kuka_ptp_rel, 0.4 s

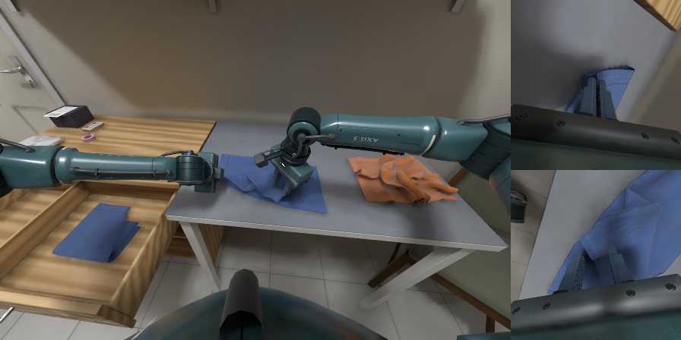R joints 92 36 -95 105 -95 77 -51, 467 -97 232, 14 11 -98, 84 51 18, 36. L joints 91 34 -111 106 37 -57 -5, 566 103 198, 69 -11 -71, 70 -12 70, 3. Torso joints 304. Base. Head -3 41. Camera 113 -4 611, 75 -4 -66, -5 -100 0

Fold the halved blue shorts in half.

R: PTP_REL {A1 -0.48, A2 -0.88, A3 -1.41, A4 0.32, A5 -0.85, A6 -1.47, A7 -8.02}
L: GRIP(0.7)
